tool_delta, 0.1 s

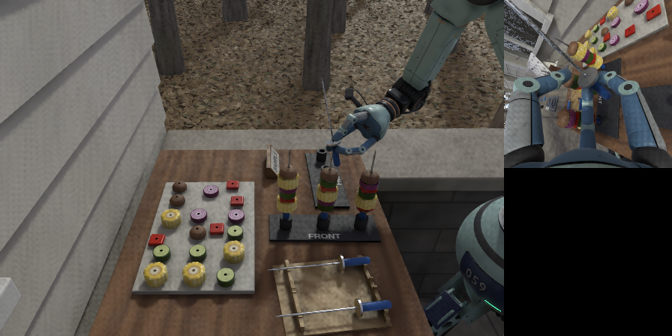R 201 482 780, -78 32 -53, 20 94 27, 25, tips 0 -36 147, 20 10 151, -4 1 144. Base. Camera 656, -1 57 82, 100 1 0

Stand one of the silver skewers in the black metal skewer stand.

R509544503508509497485t500500500i482493492m513504494 B500500500
